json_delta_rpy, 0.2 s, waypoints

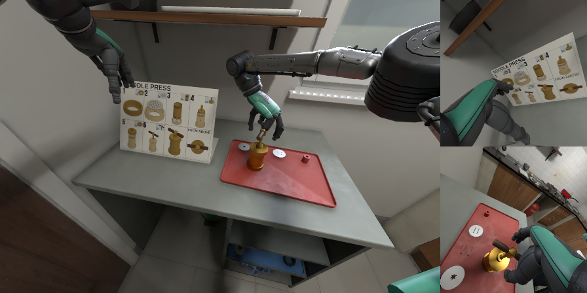R 550 -262 179, 4 -1 -100, -67 -74 -2, 70, tips 10 8 124, 23 91 127, 5 93 129, -10 43 56, -22 41 51. L 589 138 317, 0 0 -100, -100 0 0, 96, tips 15 12 123, 21 -106 124, 4 -106 125, -13 -107 122, -28 -104 102. Base. Camera 162 -19 450, 76 -18 -63, -21 -98 4

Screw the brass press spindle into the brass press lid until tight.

{"right": {"position": {"x": -0.1, "y": -0.1, "z": 0.0}, "grip": 0.84, "thumb": {"thumb_x": 0.0, "thumb_y": -0.2, "thumb_z": 0.1}, "index": {"index_x": 0.5, "index_y": 12.1, "index_z": -2.5}, "middle": {"middle_x": -0.5, "middle_y": 13.0, "middle_z": -1.5}, "ring": {"ring_x": -0.1, "ring_y": 0.3, "ring_z": -0.2}, "little": {"little_x": 0.6, "little_y": -0.8, "little_z": 0.7}}, "left": {"position": {"x": -0.2, "y": 0.0, "z": 0.0}}, "base": {"forward": 0.2, "left": 0.0, "turn_left": 0.0}}
